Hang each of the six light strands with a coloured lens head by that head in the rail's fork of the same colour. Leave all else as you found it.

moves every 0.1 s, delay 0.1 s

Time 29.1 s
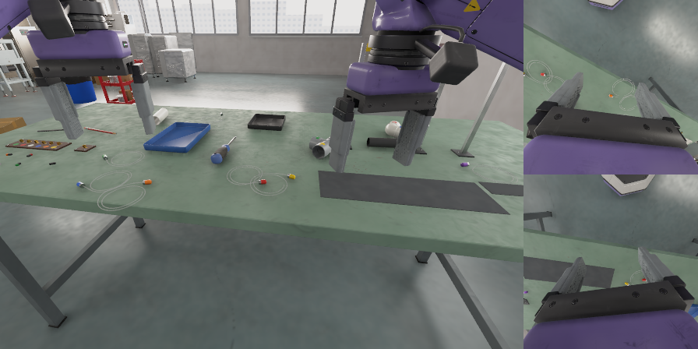C531 R540539324499600500402499480094e595523275 L444531333500600500402500480094e440520262 E489531

hold
R500499500 L500499500
R500496500e500496500 L500496500e500496500
R500491500e500491500 L500492500e500491500
R500486500e501486500 L500486500e500485499
R500482499e501483500 L500482500e500482500
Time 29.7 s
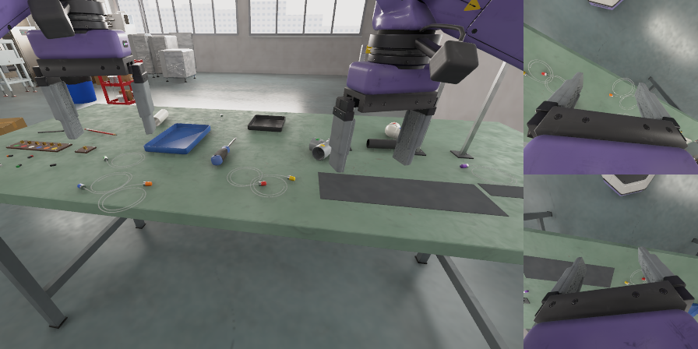C531 R540539324499600500402499480094e595523275 L444531333500600500402500480094e440521262 E489531

R500479500e500479500 L500478500e500478500
R500475500e499476499 L500475500e500478502
R500471500e497473498 L500471500e501479504
R500470499e497472498 L500470500e502478503
R500471499e498473499 L500471500e501475501
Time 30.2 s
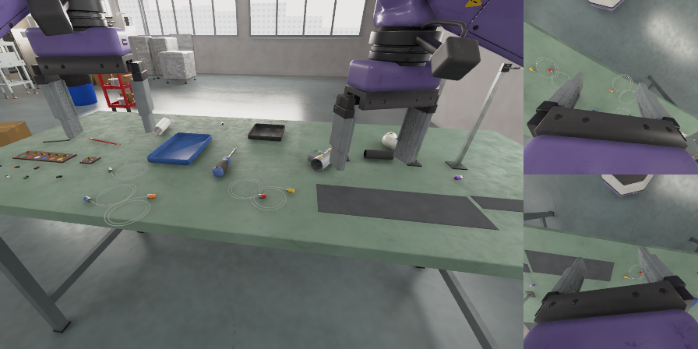C531 R540538324499600500402499480094e595524274 L444530333500600500402500480094e440522263 E489531

R500473500e499474500 L500472500e501474500
R500473500e499473500 L500472500e500474499
R500474500e499474500 L500472500e500474500
R500474500e500474500 L500473500e500474500
R500474500e500474500 L500474500e500475500
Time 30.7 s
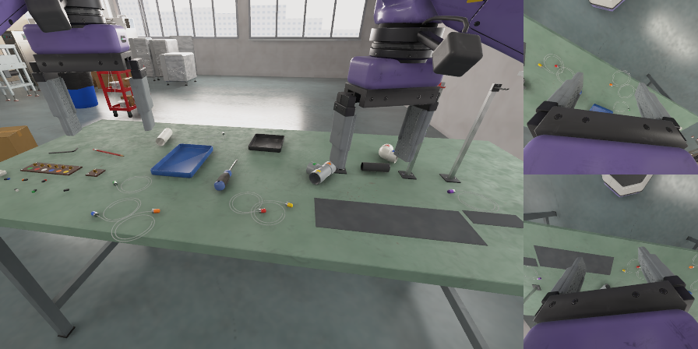C531 R540537324499600500402499480094e594523274 L444529333500600500402500480094e440522263 E489531

R500474500e500474500 L500474501e500475500
R500474500e499474500 L500473501e500475500
R500473500e499474500 L500473500e500474500
R500473500e499474500 L500473500e500474500
R500473500e499474500 L500473500e500474500
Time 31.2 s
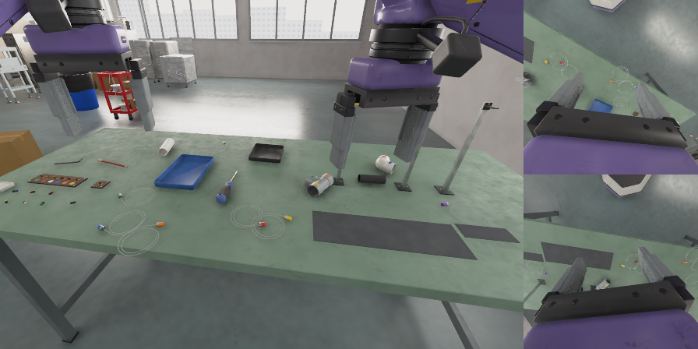C531 R540537324499600500402499480094e594523274 L444529333500600500402500480094e440522263 E489531

R500474500e500474500 L500473500e499474500
R500474500e500474500 L500473500e499474500
R500474500e500474500 L500473500e499474500
R500474499e500475500 L500474500e500475500
R500473499e499474500 L500473500e500475500
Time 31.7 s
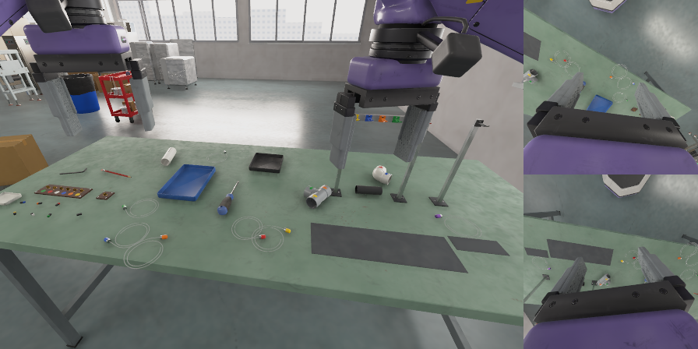C531 R540537324499600500402499480094e594523274 L444529333500600500402500480094e440522263 E489531

R500473500e499474500 L500473500e500475500
R500473500e499474500 L500472500e500474500
R500474500e500474500 L500473500e500475500
R500474500e500474500 L500473500e500475500
R500474500e499474500 L500473501e500475500
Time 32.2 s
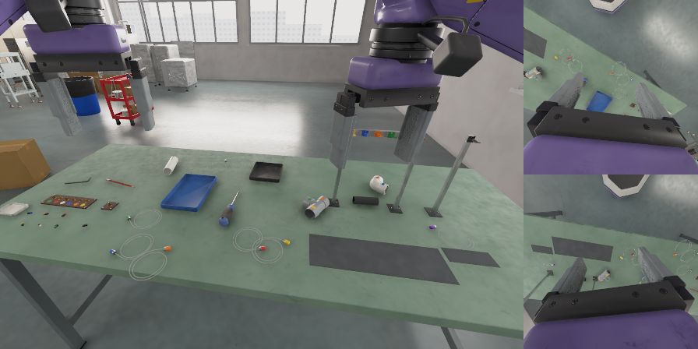C531 R540537324499600500402499480094e594523274 L444529333500600500402500480094e440522263 E489531

R500473500e499474500 L500473501e500475500
R500475500e500475500 L500475500e499475500
R500478500e502477501 L500478500e498474499
R500483499e504481503 L499482500e498474496
R499487499e503486502 L500486500e499480496
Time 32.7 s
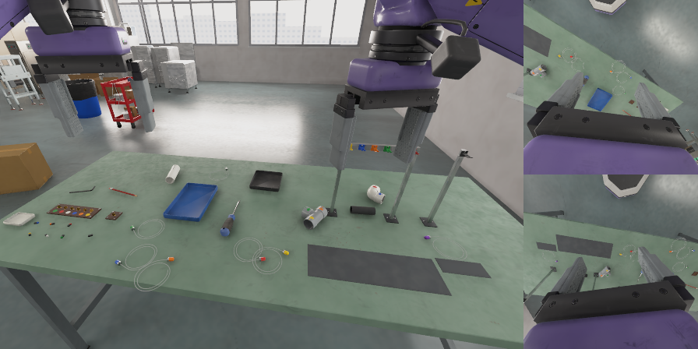C531 R540538324500600500402500480094e595523274 L444530333500600500402500480094e440522263 E489531

R500491500e501491501 L500491500e499488498
hold
hold
hold
hold
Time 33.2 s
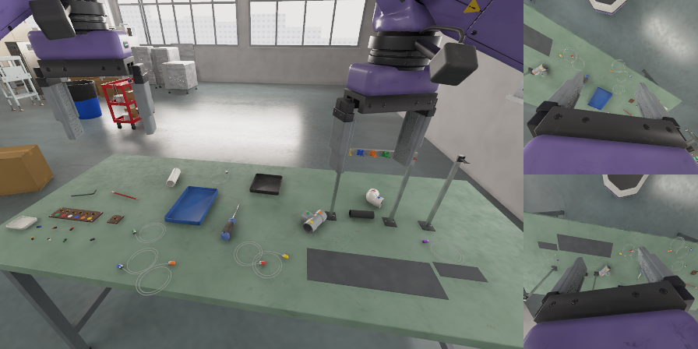C531 R540539324499600500402499480094e596523275 L444531334500600500402500480094e439520262 E489531

hold
B501500499
B506500492
R499500500 B516500478
R500501502 B526499463
B536498450
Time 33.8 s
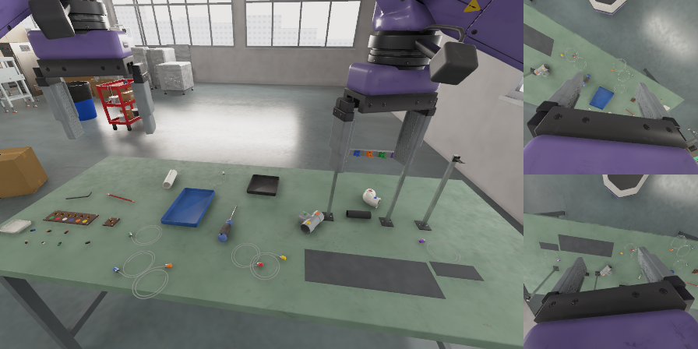C531 R540538324500600500402500480094e596523276 L444530334500600501402500480094e440520264 E489531

R503502506 L503502506 B544498440
R503501503 L503501504 B550497433
B554496427
B555496425
B554496427
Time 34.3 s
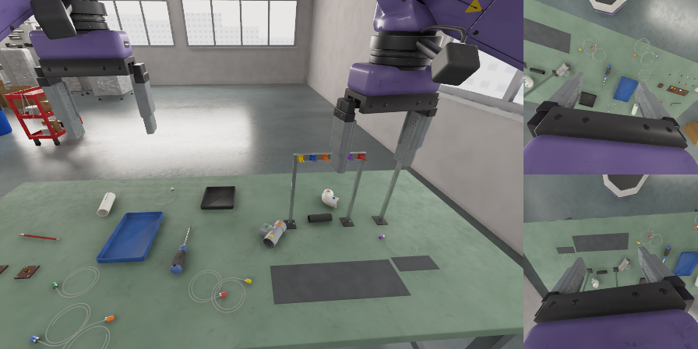C531 R540539324500600500402500480094e596523275 L445531334500600500402500480094e440520263 E489531

B551497431
B547497438
B540498447
B531499459
B520499473
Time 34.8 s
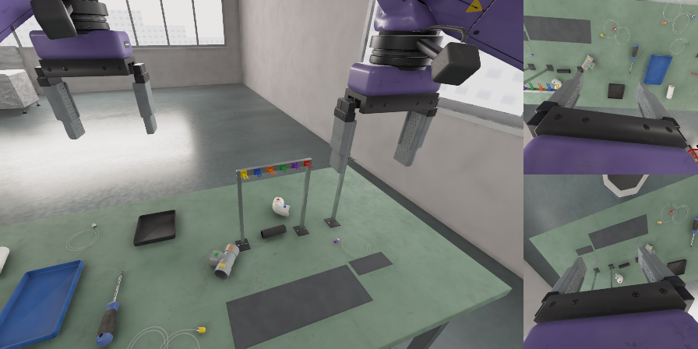C531 R540539324499600500402499480094e596523274 L445531334500600500402500480094e440520262 E489531

R499498496 L498498495 B509499486
R498498496
hold
hold
hold
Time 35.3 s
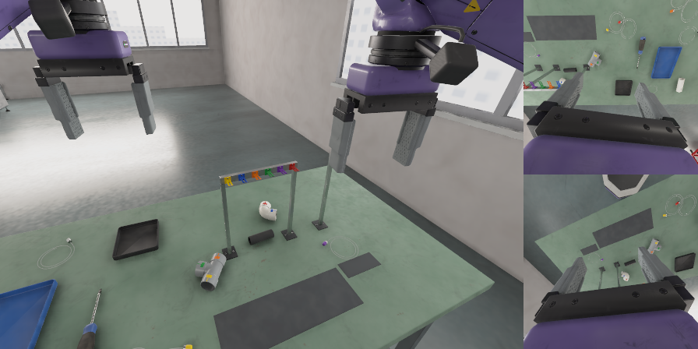C531 R540539324499600500402499480094e595523275 L444531334500600500402500480094e439520263 E489531

hold
hold
hold
hold
hold
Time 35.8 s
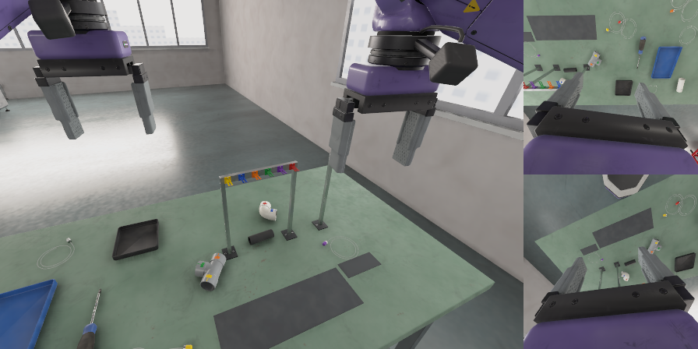C531 R540539324499600500402499480094e595523275 L444531334500600500402500480094e439520262 E489531

hold
hold
B500500500 E505503
E526514
E558530
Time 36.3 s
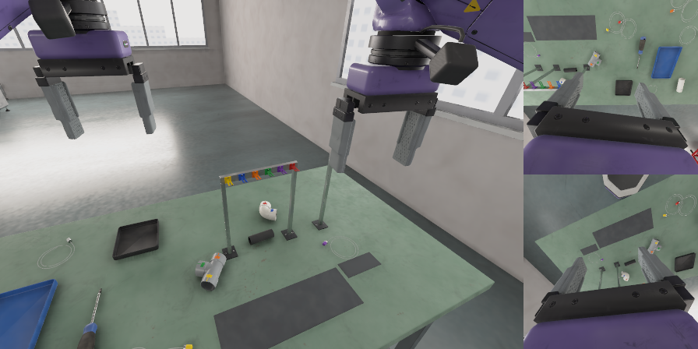C531 R540539324499600500402499481094e596523274 L445531334500600500402500480094e440520263 E489531

E591547
E610557
E610558
E590547
E556529
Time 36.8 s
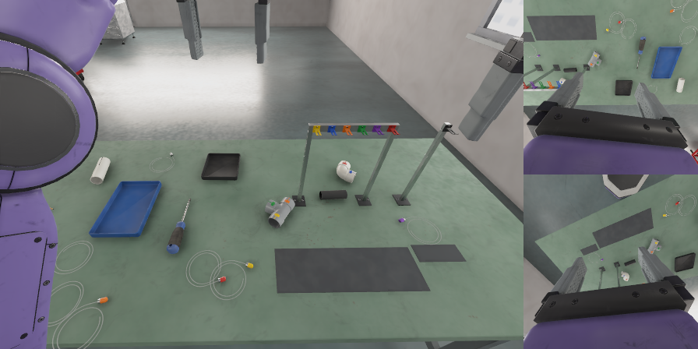C544 R578534301499600500403499523094e607518233 L495526350500600500403500523094e460515288 E514544

hold
hold
hold
hold
hold
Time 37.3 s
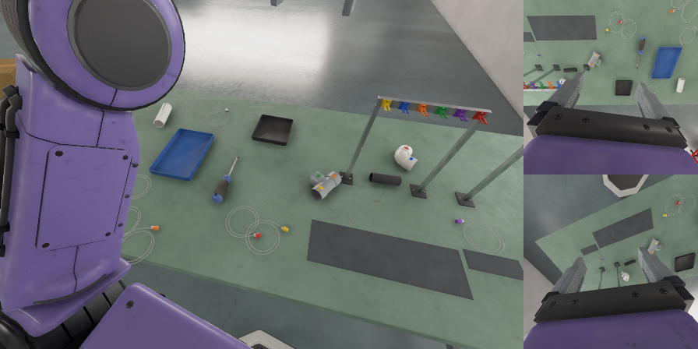C550 R590532287499600500409499542094e606516214 L518524351500600500409500542094e472513296 E525550

hold
R503505503500495500460
R507510507500490500460
R511518512500484500460
R514523516500480500472
R516527518500478500500
R517528518500478500500
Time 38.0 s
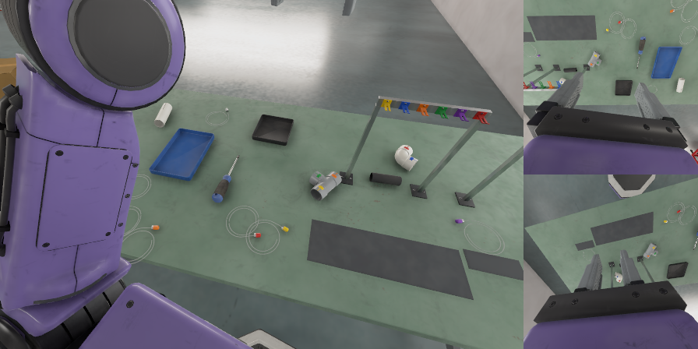C550 R594537290499600500403499525030e610521218 L518524351500600500409500542094e472513296 E525550

R517529518500478500500e513518511
R518531519500477500500e512518511
R519532520501477500500
R519534520501477500500
R519535520501478500500
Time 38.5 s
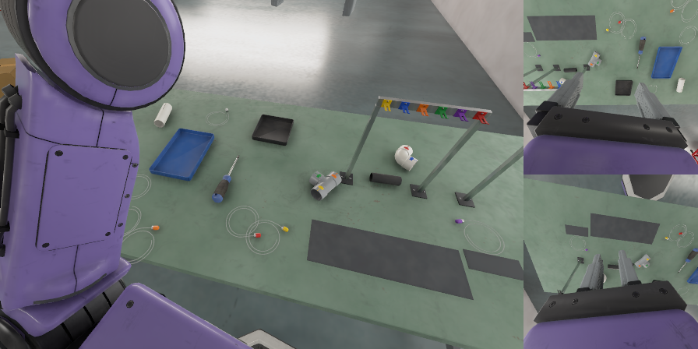C550 R602552299499600500401499488030e617530224 L518524350500600500409500542094e472513296 E525550

R520536520500478500500
R520537521500478500500
R520538521500477500500e510533516
R521540521501477500500
R521541520501477500500
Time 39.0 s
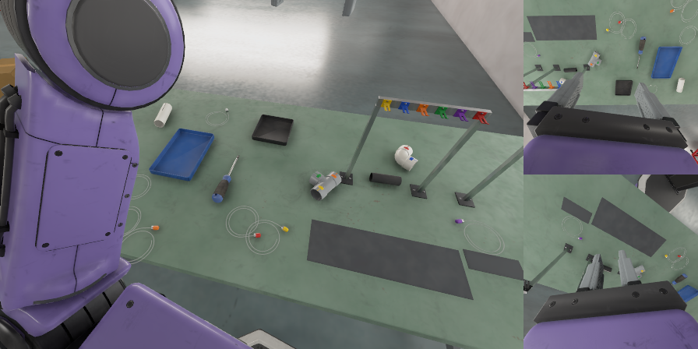C550 R611569309499600500412499453030e622543232 L518524351500600500409500542094e472513296 E525550

R522542520501478499500
R521542520501478499500
R521543520501477499500e501532516
R520544519500477500500e499532515
R521546518500477500500e498532515
